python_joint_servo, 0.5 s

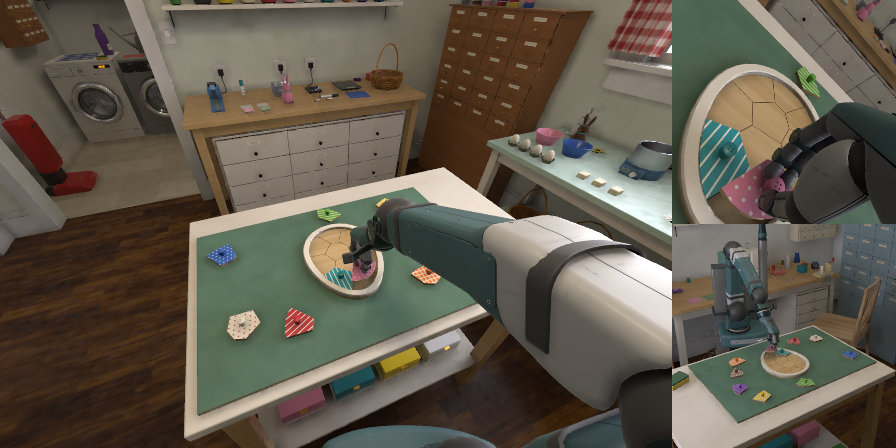R joints -14 -10 130 27 -4, 450 111 77, -5 -5 -100, 95 29 -6, 11, tips 15 33 124, 24 58 125, 6 59 125. Torso joints 474. Base. Camera 24 173 574, 75 0 -66, 0 -100 0
arm.servo_j([-0.246, -0.166, 2.262, 0.463, -0.067])
arm.gripper.move(0.011)
arm.move_thumb(0.015, 0.033, 0.124)
arm.move_index(0.024, 0.058, 0.125)
arm.move_middle(0.006, 0.059, 0.125)
torso.move(0.474)
base.move(0.000, 0.000, 0.000)

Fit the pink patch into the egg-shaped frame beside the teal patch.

arm.servo_j([-0.237, -0.161, 2.266, 0.463, -0.072])
arm.gripper.move(0.007)
arm.move_thumb(0.015, 0.035, 0.124)
arm.move_index(0.024, 0.057, 0.125)
arm.move_middle(0.006, 0.058, 0.124)
